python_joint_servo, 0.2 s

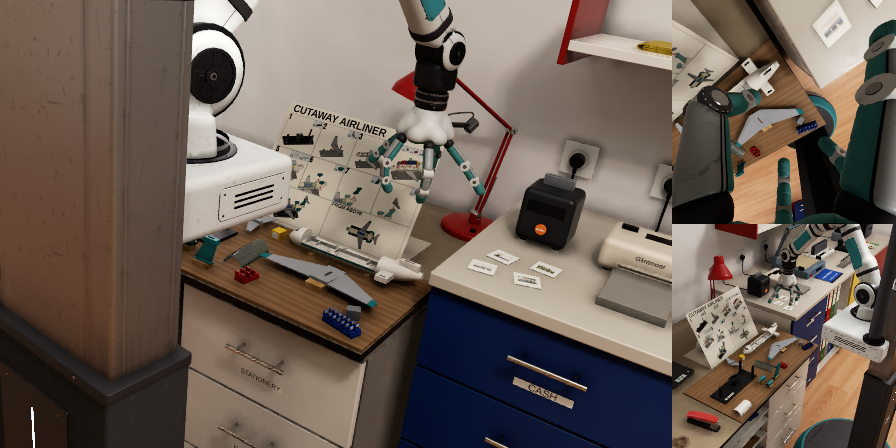R joints 10 29 108 0 42 165, 560 -88 251, 0 0 -100, -100 -10 0, 95, tips 0 -55 147, 113 -37 129, 33 45 147, -33 45 147, -113 -37 129. Torso joints 760. Base. Camera -531 -656 661, 77 51 -39, 60 -79 13
arm.servo_j([0.173, 0.510, 1.893, -0.005, 0.740, 2.875])
arm.gripper.move(0.095)
arm.move_thumb(0.000, -0.055, 0.147)
arm.move_index(0.113, -0.037, 0.129)
arm.move_middle(0.033, 0.045, 0.147)
arm.move_ring(-0.033, 0.045, 0.147)
arm.move_little(-0.113, -0.037, 0.129)
torso.move(0.760)
base.move(0.000, 0.000, 0.000)

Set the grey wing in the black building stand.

arm.servo_j([0.175, 0.513, 1.889, 0.001, 0.743, 2.894])
arm.move_index(0.112, -0.036, 0.129)
arm.move_little(-0.112, -0.036, 0.129)
